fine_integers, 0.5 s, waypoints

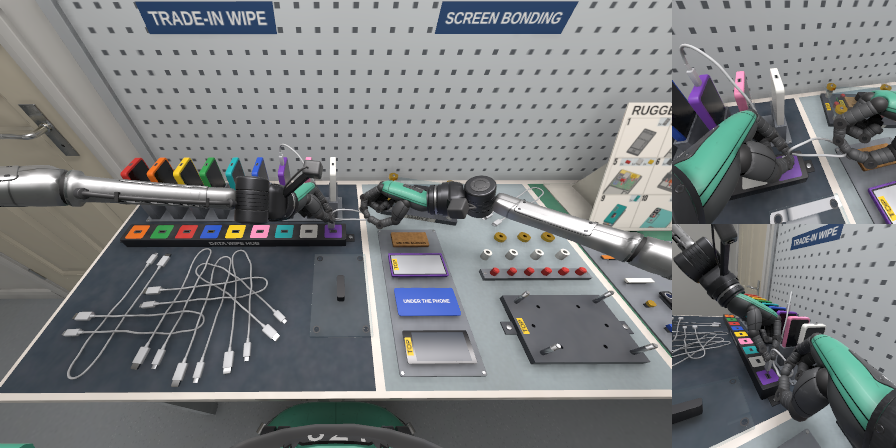R 489 -67 90, -11 63 -77, 65 63 43, 0, tips 17 40 107, 19 53 108, 6 45 65, -10 42 57, -22 41 52. L 507 12 81, 3 -59 -81, -100 -10 3, 0, tips 15 -39 124, 17 -52 125, 6 -44 67, -10 -41 60, -21 -41 54. Base. Head 0 43. Camera 118 0 488, 67 0 -74, 0 -100 0
48865,-6720,8976,-8838,-25259,-8498,0,1720,3999,10733,1891,5279,10822,646,4461,6451,-1010,4205,5726,-2153,4110,5221,50746,1197,8064,19578,-17631,6061,0,1540,-3892,12354,1667,-5175,12478,627,-4373,6718,-950,-4089,5980,-2117,-4057,5380,0,0,0,-7,7559

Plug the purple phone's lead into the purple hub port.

48506,-6624,8967,-9439,-25141,-8624,27,1801,4529,10398,1972,4797,10554,641,4410,6491,-1060,4155,5783,-2124,4082,5252,50886,739,7543,18912,-17729,6328,0,1571,-4263,12234,1765,-5016,12345,623,-4375,6709,-969,-4098,6019,-2079,-4056,5372,17,18,1,-1,7553
